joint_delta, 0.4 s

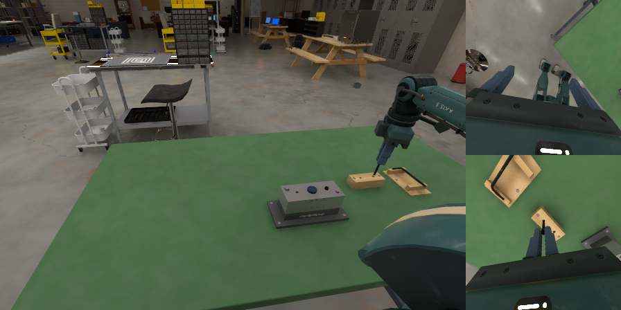R joints 66 90 -64 62 -91 91 -66, 330 -697 977, 1 0 -100, -61 79 -1, 8. L joints 130 58 -98 103 -62 111 -120, 385 285 1198, -1 0 -100, 20 -98 0, 110. Torso joints 404. Base. Head -31 34. Camera 105 -46 1351, 71 -43 -56, -52 -86 0

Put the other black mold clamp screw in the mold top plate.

R540516561602474600268492 B500500500
